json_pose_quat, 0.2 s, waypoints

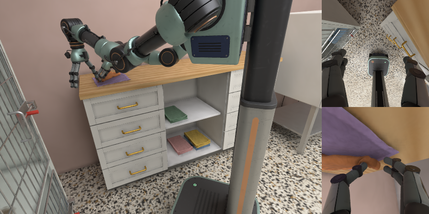R 770 -155 922, 62 6 -78, -12 99 -2, 37, tips 0 -27 145, 12 27 146, -12 27 147. L 639 92 999, 0 0 -100, 0 -100 0, 126, tips 0 75 145, 12 -74 147, -12 -74 147. Camera -54 730 1249, 39 -81 -44, -91 -40 -7
{"right": {"position": [0.770, -0.155, 0.922], "rotation": [0.331, -0.058, 0.942, 0.011], "gripper": 0.037, "thumb": [0.000, -0.027, 0.145], "index": [0.012, 0.027, 0.146], "middle": [-0.012, 0.027, 0.147]}, "left": {"position": [0.639, 0.092, 0.999], "rotation": [0.001, -1.000, 0.000, 0.001], "gripper": 0.126, "thumb": [0.000, 0.075, 0.145], "index": [0.012, -0.074, 0.147], "middle": [-0.012, -0.074, 0.147]}}

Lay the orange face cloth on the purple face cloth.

{"right": {"position": [0.769, -0.156, 0.948], "thumb": [0.000, -0.028, 0.146], "middle": [-0.012, 0.026, 0.147]}, "left": {"rotation": [0.000, -1.000, 0.000, 0.000]}}
